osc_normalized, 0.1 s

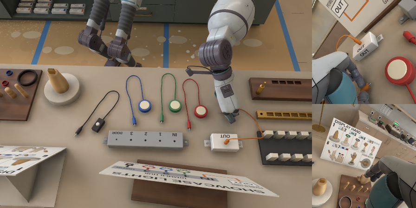R 597 72 322, 0 0 -100, 100 0 0, 119, tips 21 -14 152, 30 130 154, 6 130 155. L 482 825 2, -21 25 -94, -76 -65 0, 2, tips 25 -42 133, 27 -72 135, 9 -56 79. Camera 975 750 820, -44 -20 -88, -42 91 0

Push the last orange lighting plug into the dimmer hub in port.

[0.000, 0.000, 0.000, 0.000, 0.000, 0.000, -1.00, 0.000, 0.000, 0.000, 0.000, 0.000, 0.000, 0.000, 0.000, 0.000, 0.006, -0.008, -0.003, -0.129, -0.107, -0.001, 0.82, -0.005, 0.033, 0.000, -0.006, -0.033, 0.000, 0.000, 0.003, 0.022]
